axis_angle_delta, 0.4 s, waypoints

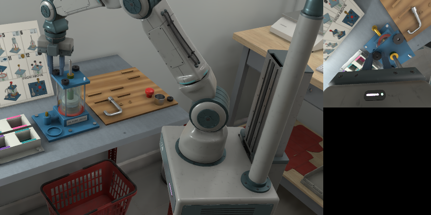R 533 -295 1048, 0 0 -100, -99 16 0, 25. Base. Camera 406 967 1750, -17 -82 -55, -99 13 12

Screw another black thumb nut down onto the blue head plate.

position: -0.1 -0.3 0.0; rotation: -0.01 0.01 -1.00 54.6; gripper: 1.9
base: 0.0 0.0 0.0
